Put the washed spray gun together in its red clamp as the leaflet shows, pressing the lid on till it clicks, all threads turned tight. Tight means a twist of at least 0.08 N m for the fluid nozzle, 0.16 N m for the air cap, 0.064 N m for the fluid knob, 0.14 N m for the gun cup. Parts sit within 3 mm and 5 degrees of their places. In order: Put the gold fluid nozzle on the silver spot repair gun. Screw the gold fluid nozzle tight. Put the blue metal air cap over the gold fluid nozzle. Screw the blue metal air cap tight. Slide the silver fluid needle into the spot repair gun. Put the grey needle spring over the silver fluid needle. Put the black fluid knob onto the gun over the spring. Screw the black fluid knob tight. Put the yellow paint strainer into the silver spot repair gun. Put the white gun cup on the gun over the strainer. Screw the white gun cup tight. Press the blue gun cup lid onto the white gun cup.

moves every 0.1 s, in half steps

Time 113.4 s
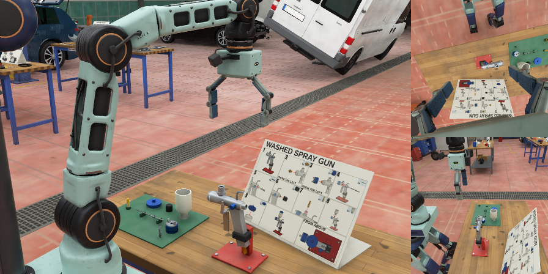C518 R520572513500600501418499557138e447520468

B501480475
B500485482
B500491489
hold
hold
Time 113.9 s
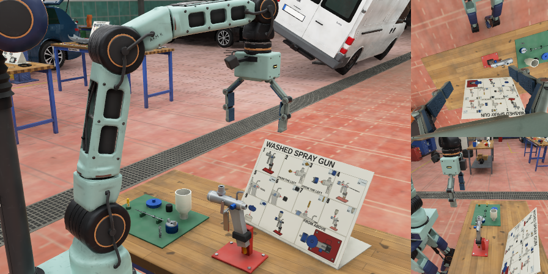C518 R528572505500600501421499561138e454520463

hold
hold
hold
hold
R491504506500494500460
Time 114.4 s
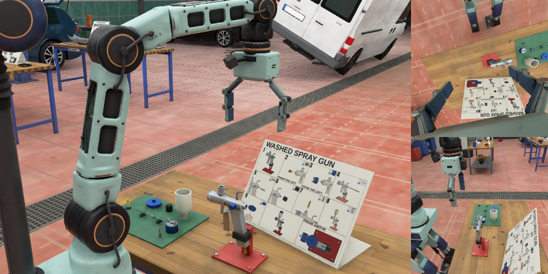C518 R527572506500600501421499561138e454520463

R481510515500486500460
R461516529498476500460
R444524543498464500460
R429534557500452500460
R416538566502444502460
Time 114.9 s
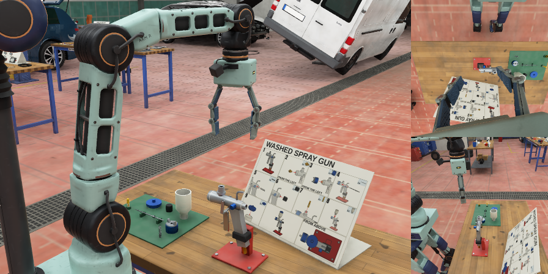C518 R513579516500600500405500532083e449519461

R409542571500440502460
R408542574500440500460
R407544572500440500473
R407544570502438502500
R409548569502438502500
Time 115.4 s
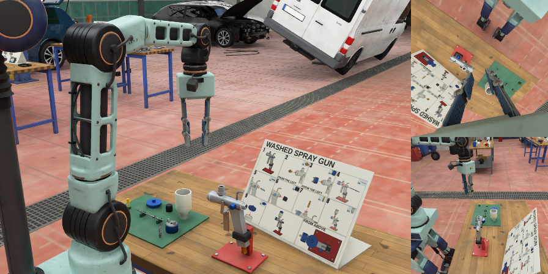C518 R488590536500600500403500475034e445519460

R415552568500440502500
R415556568500440502500
R417558568500440502500
R414560566502440502500
R416562566502440502500
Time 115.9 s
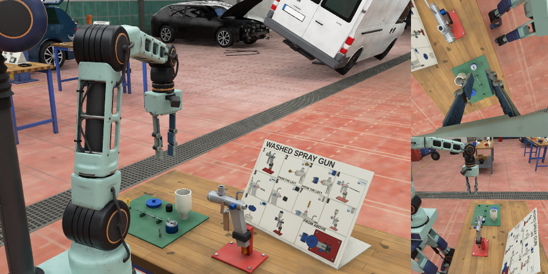C518 R465606554500600499432499427034e446520469

R418560565502440502500
R416560566502440502500
R414562566502440500500
R416562566502440500500
R417562568502440502500
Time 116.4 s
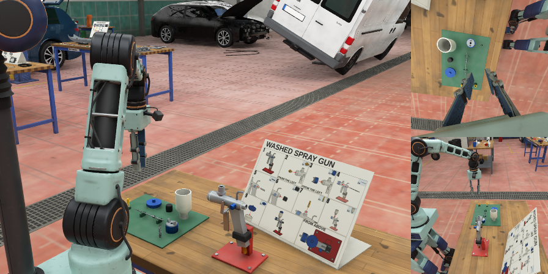C518 R442623571500600499483499401034e448526487

R417562568502440502500
R418562565502440500500
R420562563502440500500
R424564562502440502500
R431568556500440502500
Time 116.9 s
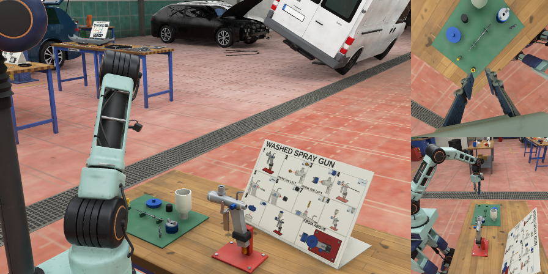C518 R420640588500600499539499408034e446538509

R446572545502440502500
R462576531502442502500
R481570516502450500500
R494560510502460500500
R500542502502472502500
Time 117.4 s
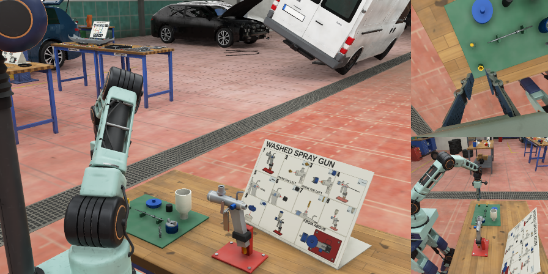C518 R413658594501600499576499435034e445551522

R502526500502484502500
R500512500
R500504500500498500500
hold
hold
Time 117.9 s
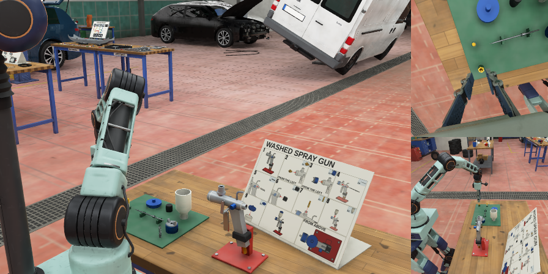C518 R413660594500600500579500439034e446553523

R503514497
R505528495
R505542495
R503546495
R501540496
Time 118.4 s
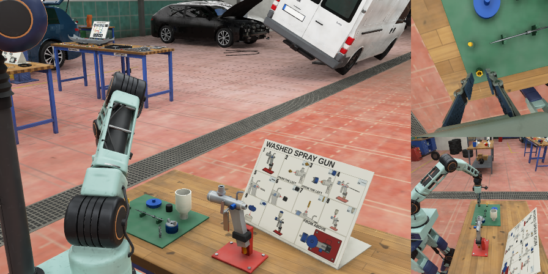C518 R414669593500600500579500439034e446555525

R502526498
R500512500
hold
hold
hold
R500500500500500500466
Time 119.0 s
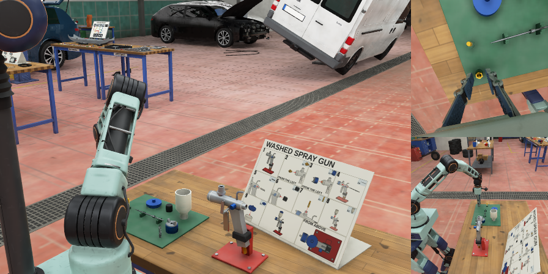C518 R414672593500600500579500439034e446557526

R500500500
hold
hold
hold
hold
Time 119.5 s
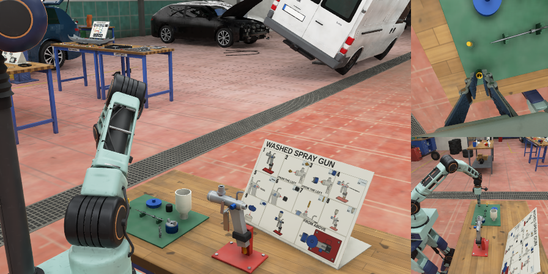C518 R414672593500600500579500439016e446557526

R500496500
R500492500
R500478500500498500500
R500458500500496500500
R506442499497492497500
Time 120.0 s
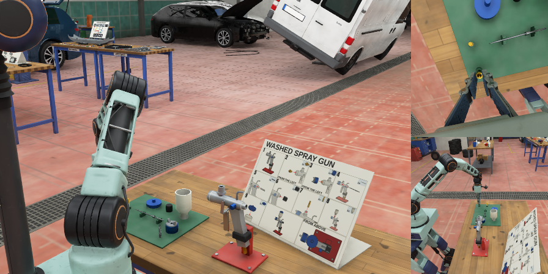C518 R414665593500600500581500441016e446554525

R515430495492488492500
R529432485486486485500
R546440475478484476500
R561454468470484468500
R572468464462484459500
